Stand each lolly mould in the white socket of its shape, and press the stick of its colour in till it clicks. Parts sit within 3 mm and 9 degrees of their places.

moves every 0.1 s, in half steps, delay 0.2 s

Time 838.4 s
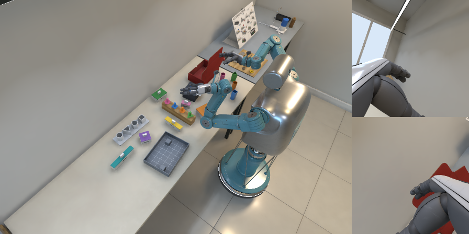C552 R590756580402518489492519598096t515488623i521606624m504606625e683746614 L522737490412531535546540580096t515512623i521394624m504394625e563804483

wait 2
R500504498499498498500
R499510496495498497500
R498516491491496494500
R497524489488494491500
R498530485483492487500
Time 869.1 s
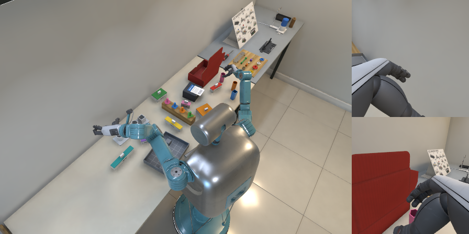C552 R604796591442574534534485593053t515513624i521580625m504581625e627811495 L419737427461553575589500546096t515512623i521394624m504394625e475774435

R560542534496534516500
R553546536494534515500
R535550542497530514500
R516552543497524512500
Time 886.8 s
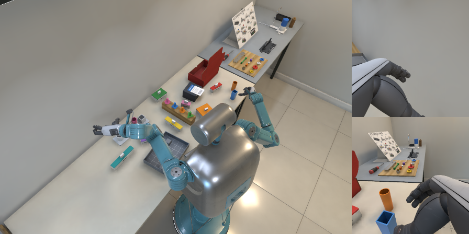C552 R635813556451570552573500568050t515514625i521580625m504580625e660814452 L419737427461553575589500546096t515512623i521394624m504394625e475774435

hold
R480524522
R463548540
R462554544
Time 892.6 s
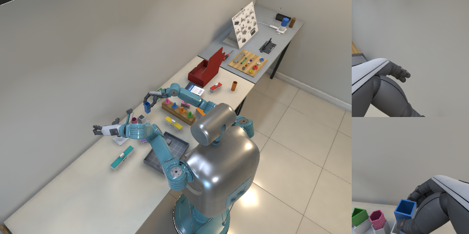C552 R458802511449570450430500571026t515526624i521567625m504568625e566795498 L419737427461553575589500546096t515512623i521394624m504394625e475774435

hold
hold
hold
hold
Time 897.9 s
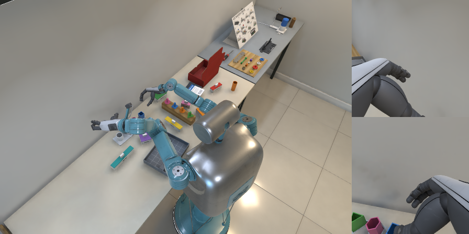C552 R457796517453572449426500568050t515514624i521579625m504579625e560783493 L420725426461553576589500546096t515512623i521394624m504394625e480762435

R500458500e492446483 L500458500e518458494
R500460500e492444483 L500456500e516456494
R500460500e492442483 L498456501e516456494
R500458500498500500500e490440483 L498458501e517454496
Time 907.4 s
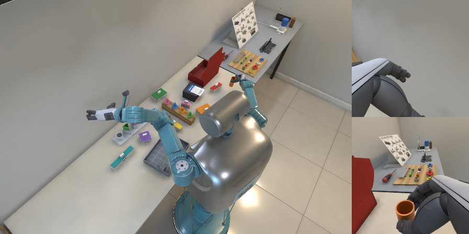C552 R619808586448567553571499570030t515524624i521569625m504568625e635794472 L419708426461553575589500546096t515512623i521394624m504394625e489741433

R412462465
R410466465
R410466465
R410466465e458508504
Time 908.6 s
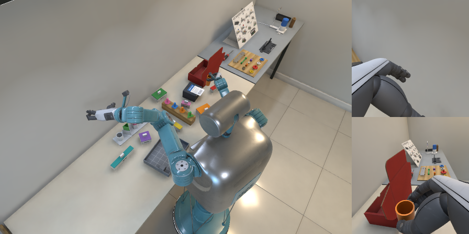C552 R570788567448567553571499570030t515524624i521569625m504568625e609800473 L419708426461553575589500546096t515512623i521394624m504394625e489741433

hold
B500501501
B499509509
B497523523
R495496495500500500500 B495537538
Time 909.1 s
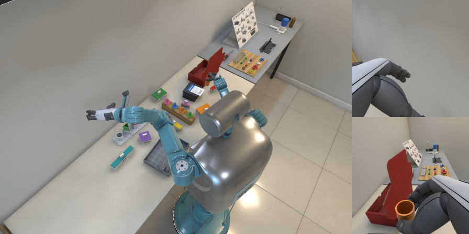C552 R569788567447566553571500571030t515524624i521569625m504568625e609800473 L419708426461553575589500546096t515512623i521394624m504394625e489741433

B493548548
B492553553
B492552553
B493545547
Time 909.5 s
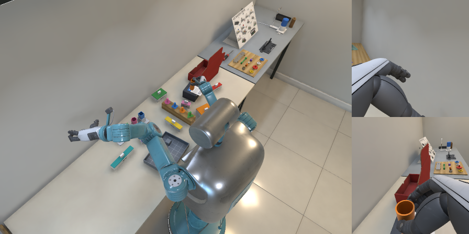C552 R529788550440567545560500580030t515524624i521569625m504568625e581800463 L400708389450553569581500558096t515512623i521394624m504394625e468741406

B495534535
B497519519
hold
hold
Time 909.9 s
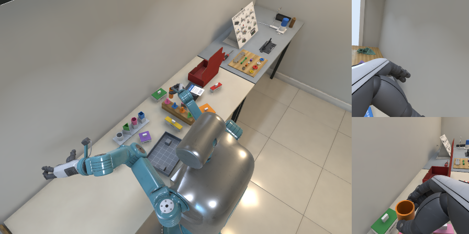C552 R500788532436567538550499586030t515524624i521569625m504568625e562800452 L390708358443553563574500567096t515512623i521394624m504394625e456741383

hold
hold
hold
hold
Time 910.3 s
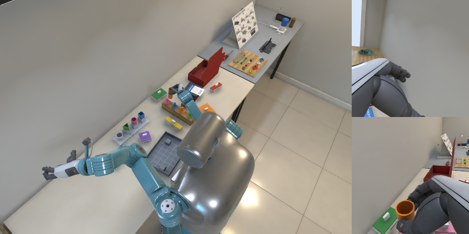C552 R501788534436567538550500586030t515524624i521569625m504568625e562800453 L391708360443553563574500567096t515512623i521394624m504394625e457741384

hold
hold
hold
R467492475500494500500
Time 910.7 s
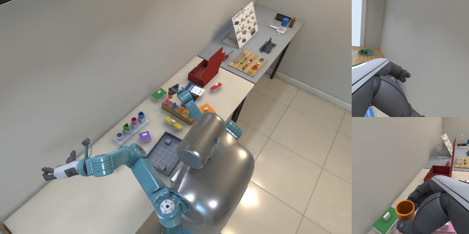C552 R501788533436567538550500586030t515524624i521569625m504568625e562800452 L391708359443553563574500567096t515512623i521394624m504394625e456741383

R432484452500488500500
R412480439500480498500
R411482436500472498500e468494498
R413484437500466498500e473492501
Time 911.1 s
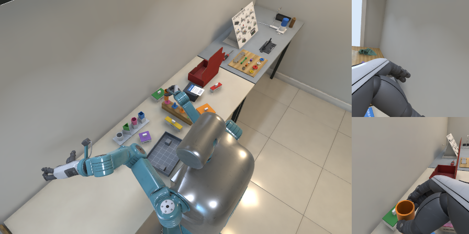C552 R492786527434567534545500589030t515524624i521569625m504568625e558800451 L391708359443553563574500567096t515512623i521394624m504394625e456741383

R412486439500466498500e471490501
R410488438500466500500e470488503
R409490436500466500500e479484517
R411496436500466498500e479482517
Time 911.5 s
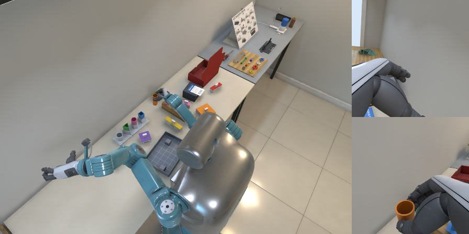C552 R471782511428568516520499598030t515524624i521569625m504568625e550798451 L391708359443553563574500567096t515512623i521394624m504394625e457741383

R412500439500466498500e473482510
R410506438500464500500t501511498m501495498e476478514
R410512438500464500500e474478514
R412522441500466498500e476478514
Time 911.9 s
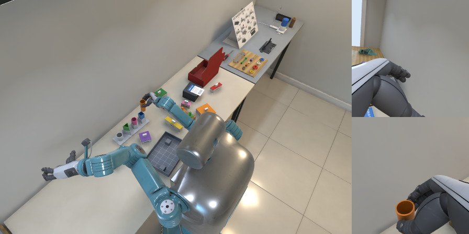C552 R454782498427568500499498600030t515524624i521569625m504568625e546795453 L391708359443553563574500567096t515512623i521394624m504394625e456741383

R414532441500466498500e474476512
R418542442500466498500e474480506
R419550444500466500500e473476510
R421560447500466500500e474470514
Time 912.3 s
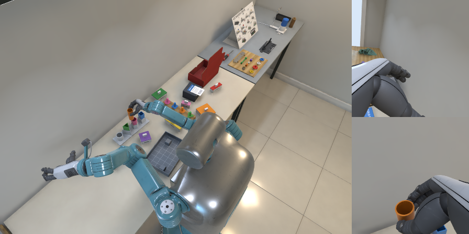C552 R435788485431570483474498596030t515524624i521569625m505568625e540790456 L391708359443553563574500567096t515512623i521394624m504394625e456741383

R429566453500468500500e470470511
R443570463500472500500
R461568476500480500500
R481544487500490500500
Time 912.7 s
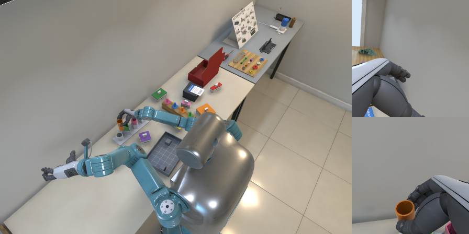C552 R420800473437570467451498587030t515524624i521569625m505568625e534784458 L391708359443553563574500567096t515512623i521394624m504394625e457741383

R495518497
hold
hold
hold
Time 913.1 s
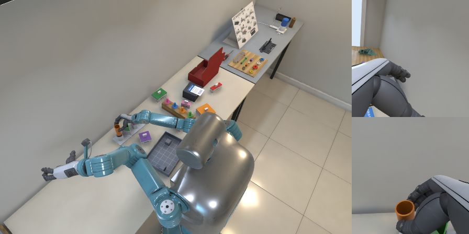C552 R416808470440571463446498584030t515524624i521569625m505568625e530783456 L391708359443553563574500567096t515512623i521394624m504394625e456741383

R497504503496500499500
R496510507495498497500
R496520507
R500528502
R500542500
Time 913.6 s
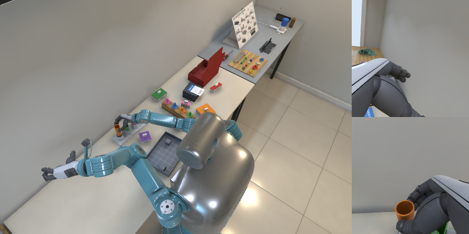C552 R416809471441570461445500584030t515524624i521569625m505568625e530782456 L391708359443553563574500567096t515512623i521394624m504394625e456741383

R500548500
R500544500
R500534500
R500522500
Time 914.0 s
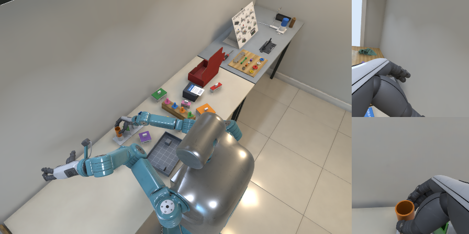C552 R415817471441571461445501583030t515524624i521569625m505568625e529783454 L391708359443553563574500567096t515512623i521394624m504394625e456741383

R502512500
hold
hold
hold
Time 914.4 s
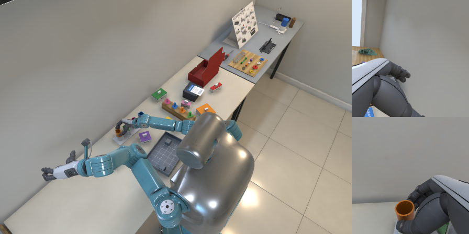C552 R415822471441570461445501583030t515524624i521569625m505568625e528784453 L391708359443553563574500567096t515512623i521394624m504394625e456741383

R500500500
hold
Rt501506499i500497499m500498499
Rt500501500i500499500m500499500
Rt500499500i500501500m500501500
hold
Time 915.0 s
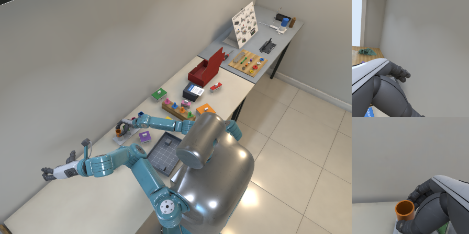C552 R416822471441571461445501584030t516523624i521569625m504568625e528784453 L391708359443553563574500567096t515512623i521394624m504394625e456741383

R509486506
R525460517t500501500
R547442526500502500500i500499500
R568440534500504500500e569510546
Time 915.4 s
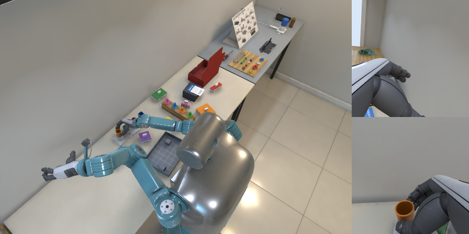C552 R417820472441571461445501584033t515522625i521570625m504569625e531785455 L391708359443553563574500567096t515512623i521394624m504394625e456741383

R586450536500510500500t500501500m500501500e582514543
R598464537500516498500
R605476535499520498500i500501500
R607484533499522498500
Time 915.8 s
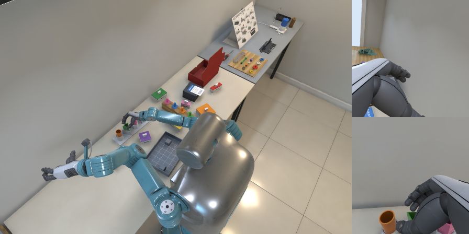C552 R429810479439571463448500586032t516523625i521569625m504569625e543787462 L391708359443553563574500567096t515512623i521394624m504394625e456741383

R609490534500524498500
R609492534500524498500
R609492534500524498500
R609494534501524496500e592494505
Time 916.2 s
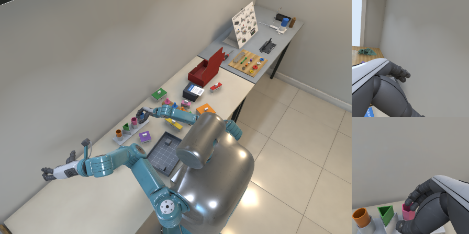C552 R452806486435572474463501593032t516523625i521570625m504570625e562791465 L391708359443553563574500567096t515512623i521394624m504394625e456741383

R609494534499526496500e592486503
R609494534499526498500e591482498
R609494534500524498500
R609494534500524498500
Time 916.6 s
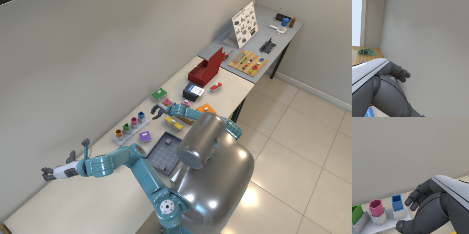C552 R474804494433573486480501598032t516523625i521570625m504570625e581790465 L391708359443553563574500567096t515512623i521394624m504394625e456741383

R609492536500524498500
R609492536500524498500
R609494534501524496500
R609494534499526496500
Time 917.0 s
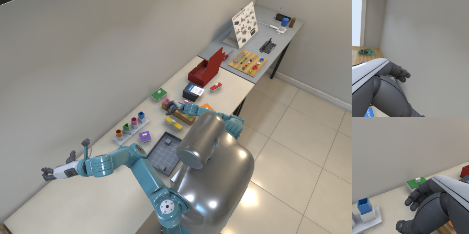C552 R500802503432573499500501600032t516523625i521570625m504570625e605783462 L391708359443553563574500567096t515512623i521394624m504394625e456741383

R607496535499526498500e569472466
R608500538500526498500e561480456
R591512540500522498500e542494457
R562530539500518498500e519506468
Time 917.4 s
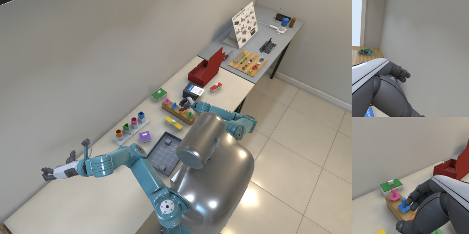C552 R523800510434575511517501598032t516523625i521570625m504570625e620777455 L391708359443553563574500567096t515512623i521394624m504394625e456741383

R533534531500512498500
R514520516
hold
hold
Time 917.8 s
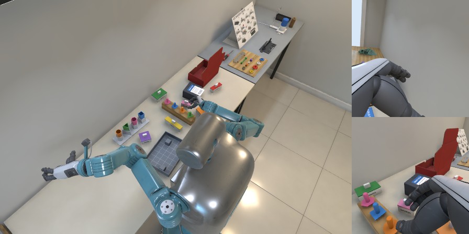C552 R534805517437575518528500596032t516523625i521570625m504570625e622778450 L391708359443553563574500567096t515512623i521394624m504394625e456741383

hold
R476530506
R453556513
R449562516
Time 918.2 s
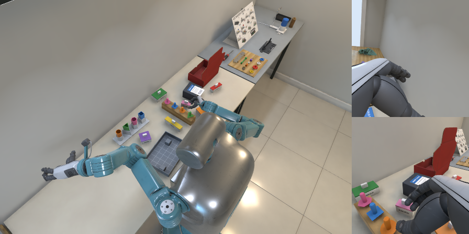C552 R534806518437575519528500596032t516523625i521570625m504570625e622778450 L391708359443553563574500567096t515512623i521394624m504394625e456741383

R458550512
R469538509
R478528507
R487516503
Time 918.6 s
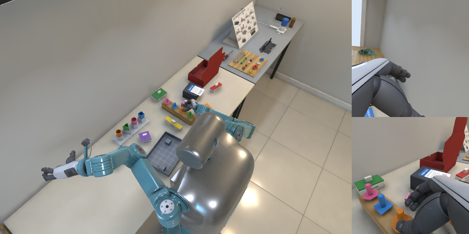C552 R524818520437575519528500596032t516523625i521570625m504570625e613786452 L391708359443553563574500567096t515512623i521394624m504394625e456741383

R496506501
R500500500
hold
hold
hold
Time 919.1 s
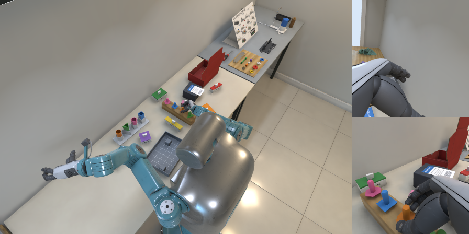C552 R522821521437575519528500596032t516523625i521570625m504570625e609788453 L391708359443553563574500567096t515512623i521394624m504394625e456741383

hold
R502500500
Re503494505
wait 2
Rt500503500i500498500m500498500
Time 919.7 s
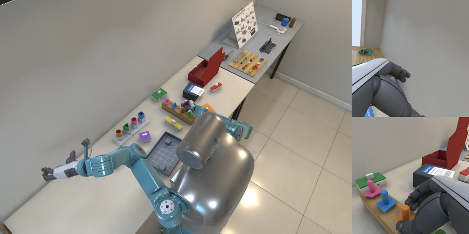C552 R522821521437575519528500596032t516523625i521570625m504570625e610788453 L391708359443553563574500567096t515512623i521394624m504394625e456741383

Rt500506500i500496500m500496500
hold
Rt499505500i500496500m500496500
Rt499505500i500496500m500496500
Ri500496500m500496500
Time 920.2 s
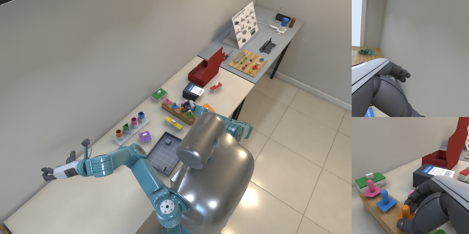C552 R522821521437575519528500596023t516528625i521567625m504566625e610788453 L391708359443553563574500567096t515512623i521394624m504394625e456741383

Rt500505500i500496500m500496500
Rt500505500i500496500m500496500
Rt500505500i500496500m500496500
Rt500500499i500496500m500496500
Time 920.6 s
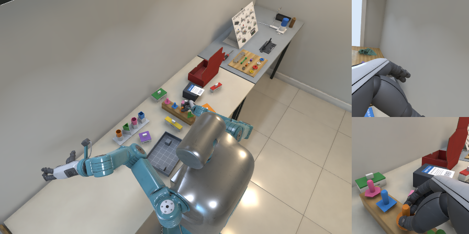C552 R522821521437575519528500596015t515533625i521563625m505562625e610788453 L391708359443553563574500567096t515512623i521394624m504394625e456741383

Rt500500499i500501500m500496500
Rt500506498i500498499m500500499
Rt501512497i499496498m500500499
Rt502515496i499493498m500499499
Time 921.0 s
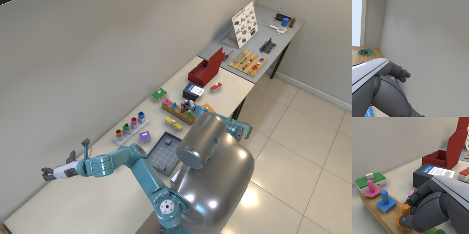C552 R522821521437575519528500596011t515533625i521560626m505558625e610788453 L391708359443553563574500567096t515512623i521394624m504394625e456741383

R500494500t502512497m500497499
R500470500t501511497i500492498m500496499
R500440502
R498416500m500496498
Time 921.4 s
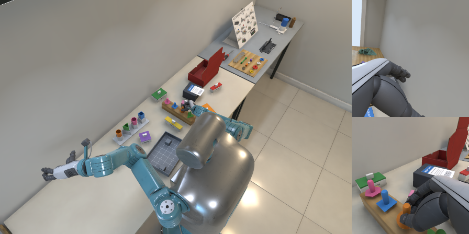C552 R522820521437575519528500596008t515537624i521560625m504559625e610788453 L391708359443553563574500567096t515512623i521394624m504394625e456741383

R491406496e500464539
R465414483500496500500
R437430472500492500500
R416454464500488500500t502512496i499492497
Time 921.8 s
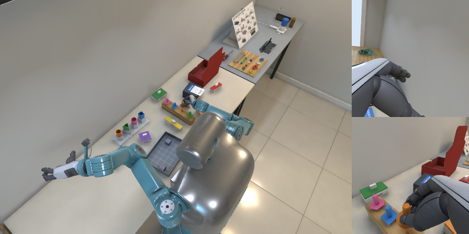C552 R522805521437575519528500596008t515536624i522560625m504559625e611782459 L391708359443553563574500567096t515512623i521394624m504394625e456741383

R407472460500484500500t502513496i499491497
R404484457500482500500
R404488455500482500500
R404492457500482500500e418516512
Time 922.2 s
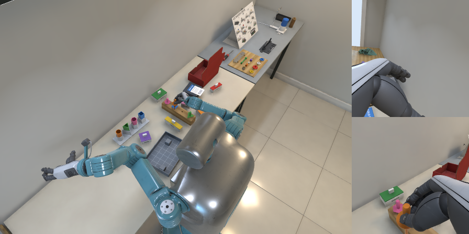C552 R506794514436575514521500598008t515536624i521560625m504559625e599783466 L391708359443553563574500567096t515512623i521394624m504394625e456741383

R404494457500482502500e418512508
R404494457500482502500e417512502
R404496455500482500500e414510497
R402496455500482500500e415506495
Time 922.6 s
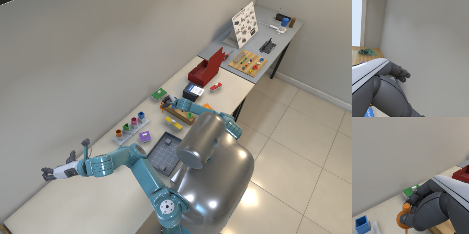C552 R483792503435575504506500600008t515537624i521560625m504559625e577788469 L391708359443553563574500567096t515512623i521394624m504394625e456741383

R402494456500484502500e418500491
R404494457500484502500
R404494457500482502500
R404494457500482500500
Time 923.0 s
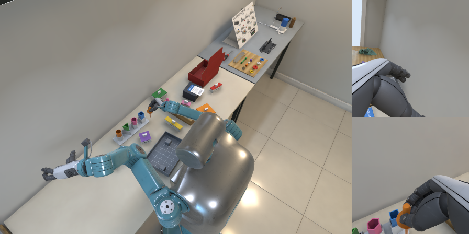C552 R464791494435576497495500600008t515537624i521560625m504559625e563788468 L391708359443553563574500567096t515512623i521394624m504394625e456741383

R404494457500484500500
R404494455500484502500
R404496455500482502500e426476481
R404500457500482502500e429470480
